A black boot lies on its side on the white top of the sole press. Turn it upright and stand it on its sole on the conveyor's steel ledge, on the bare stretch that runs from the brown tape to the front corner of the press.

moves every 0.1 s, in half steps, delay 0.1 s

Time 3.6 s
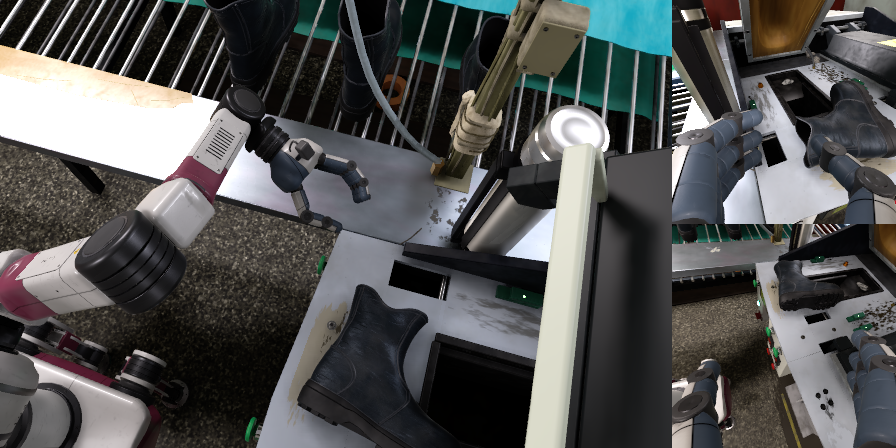C567 R429672200552566554581481445126t500425645i523574647m500574647r477574647e351672117 L511701340576534444436517425046t500535645i523471647m500471647r477471647e441652301

L577548481536538465500t500494498i500502499m500502499r500502499e526544547
L568542478538538465500t500498500i500499500m500499500r500499500e531554531
L558538476538538465500t500498500e532562521
L554538472538538465500e530562516
L553540468538536468500e525558512
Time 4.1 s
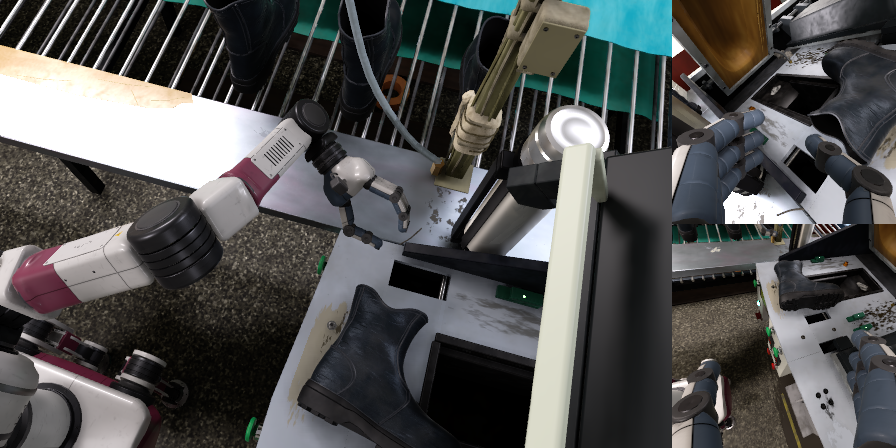C567 R429672200552566554581481445126t500425645i523574647m500574647r477574647e352672117 L531714333561533428428562468041t500531645i523472646m500472646r477472646e451669313

L544538465538536468500e523556506
L538536462536536468500
L533540456530530473500
L529542455523522480500
L519532462513512487500
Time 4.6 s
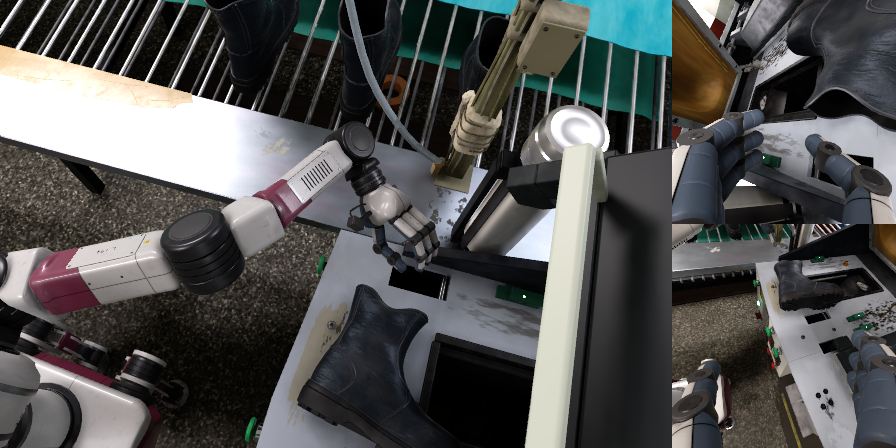C567 R429672200552566554582481445126t500425645i523574647m500574647r477574647e352672117 L540724323549541423442581507041t500531645i523472646m500472646r477472646e456681314

L510522476506504494500
L503510489
hold
L500500500
hold
L500502500
L500504494500502500500
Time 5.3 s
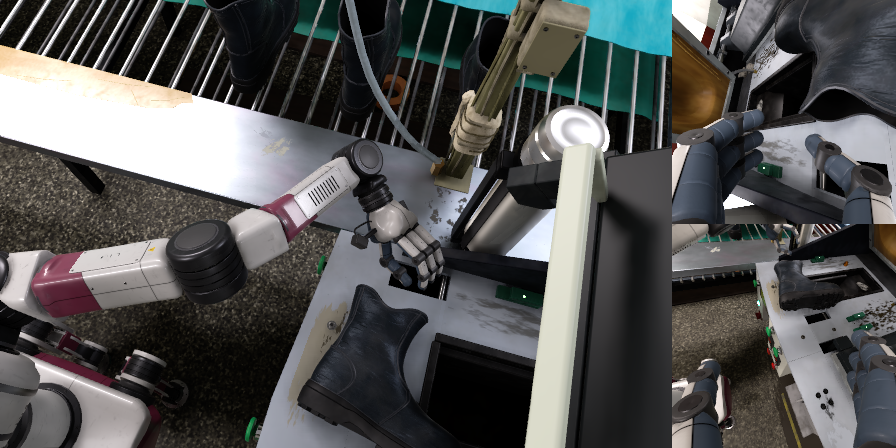C567 R429672200552566554582481445126t500425645i523574647m500574647r477574647e352672117 L542728318548542423446583512041t500531645i523472646m500472646r477472646e457684312

L500508486503508500500
L500514477506516500500
L499518470507522501500
L499522465508528503500
L497524460508532503500
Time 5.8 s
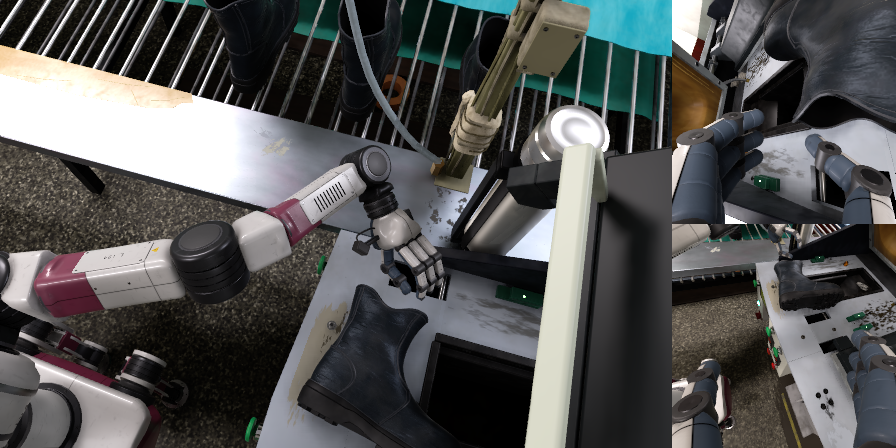C567 R429672200552566554582481445126t500425645i523574647m500574647r477574647e352672117 L541731314539545420447582521041t500531645i523472646m500472646r477472646e457687313

L495524458507526501500
L493522459506516500500
L493516459e505508465
L495514466t500496500i500504500m500504500r500504500
L496510476t500495500i500505500m500505500r500505500
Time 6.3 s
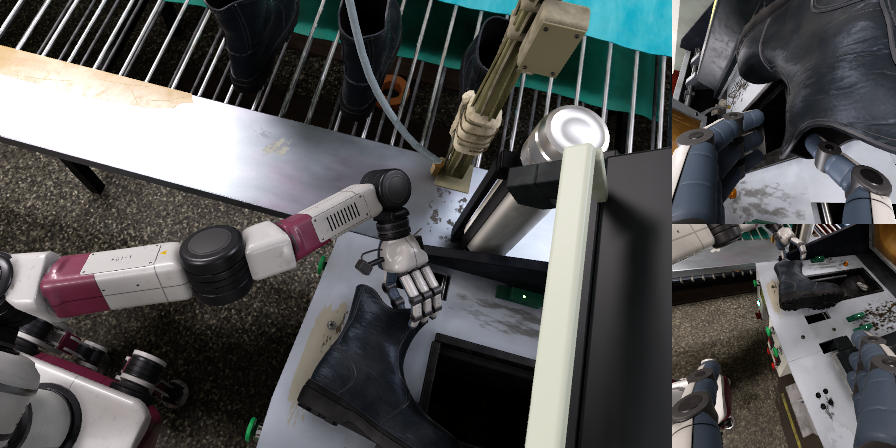C567 R429672200552566554582481445126t500425645i523574647m500574647r477574647e352672117 L540737303523551417452580535041t500531645i523472646m500472646r477472646e458694312

L497506486
Li500501500m500501500r500501500
Lt500489497i500505499m500505499r500505499
L500500500t500497500i500502500m500502500r500502500
Lt500488496i500507498m500507498r500507498
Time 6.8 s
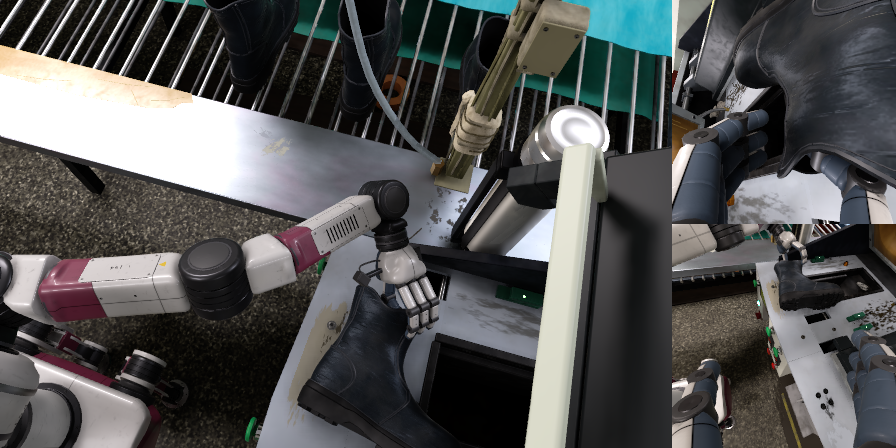C567 R429672200552566554582481445126t500425645i523574647m500574647r477574647e352672117 L539738299523550417452580535031t500525644i523476646m500476646r477476646e459693308

Lt500498501i500504500m500504500r500504500
hold
Lt500500502i500502501m500502501r500502501
Lt500498501i500503501m500503501r500503501
Lt500497501i500504501m500504501r500504501
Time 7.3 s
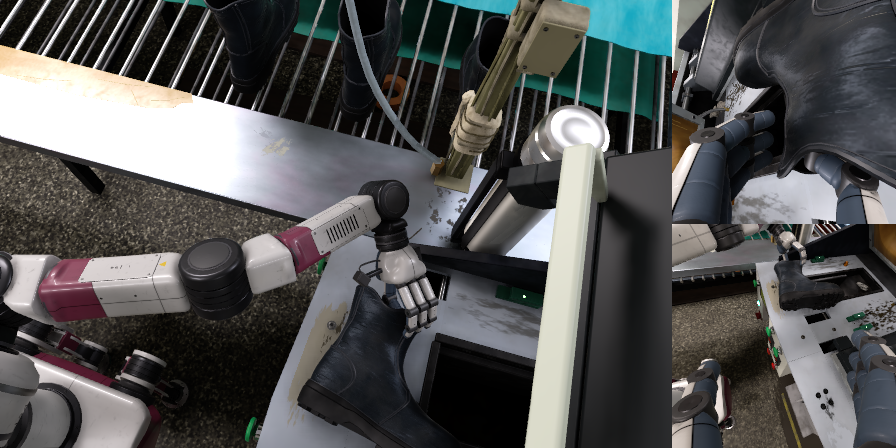C567 R429672200552566554582481445126t500425645i523574647m500574647r477574647e352672117 L539738299523550417452580535018t500518645i523483646m500483646r477483646e458693308

Lt500496500i500504500m500504500r500504500
Lt500496500i500505500m500505500r500505500
Lt500495500i500505500m500505500r500505500
Lt500495500i500505500m500505500r500505500
Lt500495500i500505500m500505500r500505500
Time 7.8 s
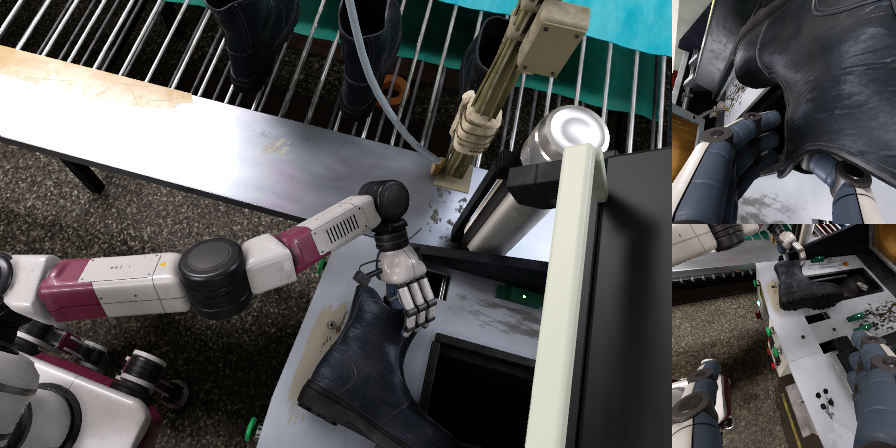C567 R429672200552566554582481445126t500425645i523574647m500574647r477574647e352672117 L539738299523550417452580535007t500514645i523488647m500488647r477488647e458693308

Lt500501500i500506500m500501500r500501500
Lt500501500i500505500
Lt500487494i500506497m500508497r500508497
Lt500474486i500510494m500514493r500515493
Lt500468480i500514492m500518491r500519491
hold
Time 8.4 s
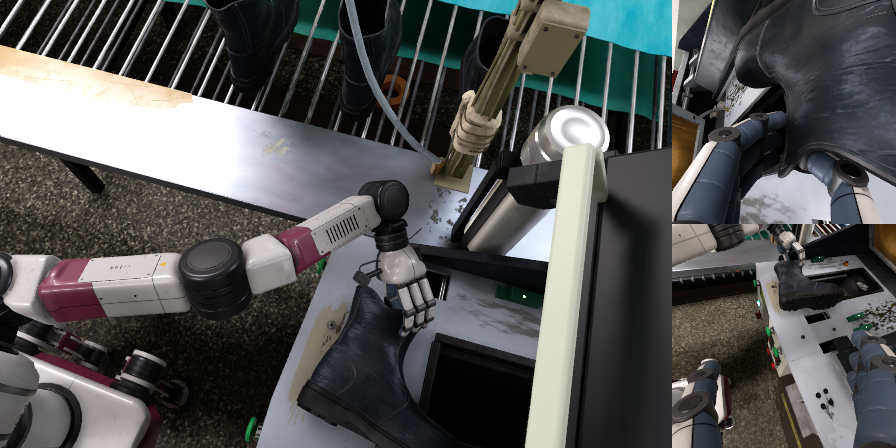C567 R429672200552566554582481445126t500425645i523574647m500574647r477574647e352672117 L539738299523550417452580535003t500511645i523494646m500491647r477490647e459693308

hold
hold
hold
hold
L499496499
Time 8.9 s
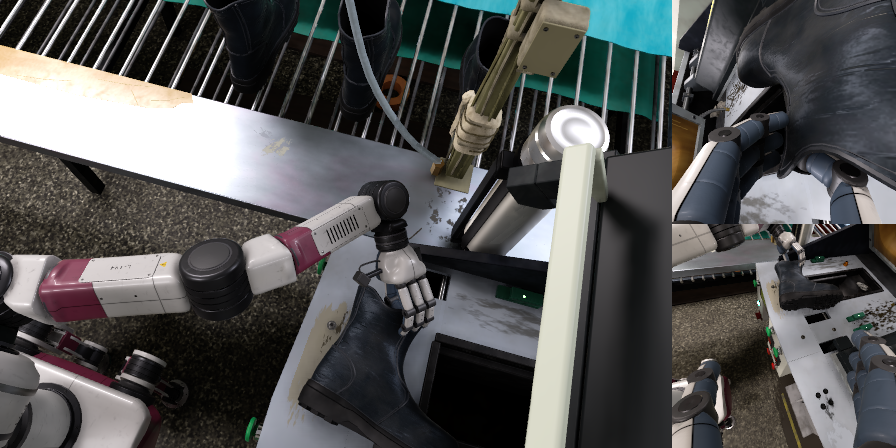C567 R429672200552566554582481445126t500425645i523574647m500574647r477574647e352672117 L539738299523550417452580535001t500511644i523495645m500492646r477491647e459693308

hold
hold
L499498501
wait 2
Le500486514
Le497472525
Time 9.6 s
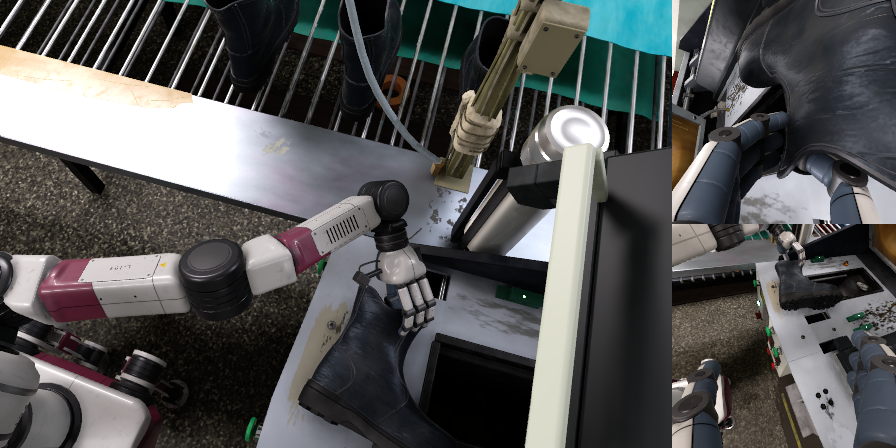C567 R429672200552566554582481445126t500425645i523574647m500574647r477574647e352672117 L539738299524550417452581535001t500511644i523496645m500492646r477491647e458693307

Le494468531
Le493472532
Le493474535
Le493478535
Le491480540
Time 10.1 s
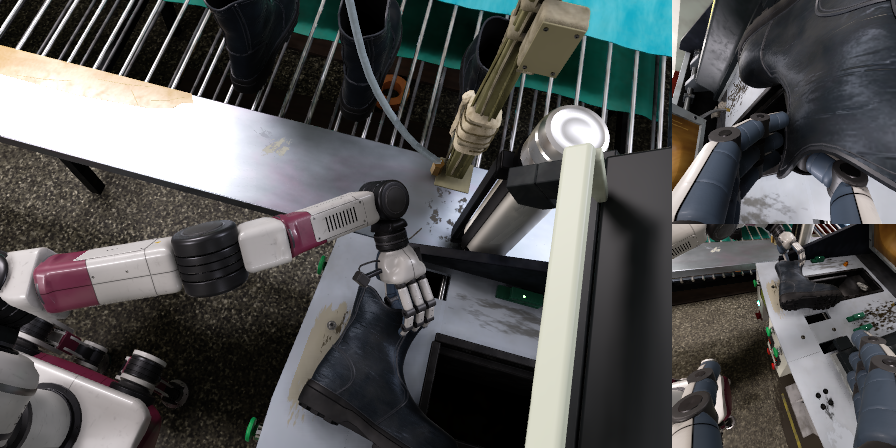C567 R429672200552566554582481445126t500425645i523574647m500574647r477574647e351672117 L539738299524550417452581535001t500511644i523496645m500492646r477491647e457686315

L500498500500500503500i500511495m500516493r500519491e490486541
L500492500501500501500e491486531
L500482500507502499500e491480508
L497468500513502496500
L497452500520500492500
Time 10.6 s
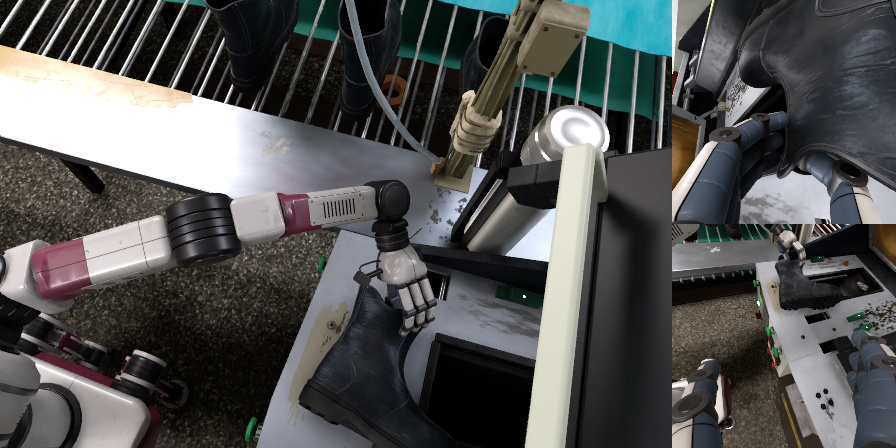C567 R429672200552566554582481445126t500425645i523574647m500574647r477574647e352672117 L539737299523552418453580537001t500511644i523496646m500492646r477491647e454681322

L499442504526500486500
L500430511530500485500
L498426513531500483500
L500428506533500485500
L501434501533500485500i500508495m500516492r500521489
